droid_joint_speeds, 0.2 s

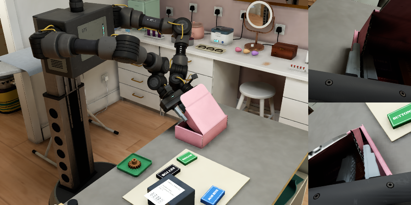R joints 95 -7 -126 85 -78 -46 45, 658 -75 111, 81 -23 -54, -41 -88 -24, 14. L joints 85 19 -135 93 22 -62 -72, 696 101 91, 93 -18 -31, -19 -98 -1, 2. Torso joints 776. Base. Camera 1178 -1274 881, -44 77 -47, 88 48 -2

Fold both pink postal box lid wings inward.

[0.00, 0.00, -0.01, 0.01, 0.00, -0.02, 0.02, 0.84, 0.00, 0.00, 0.01, 0.00, -0.02, 0.00, 0.01, 1.00, -0.001, 0.000, 0.000, 0.00]
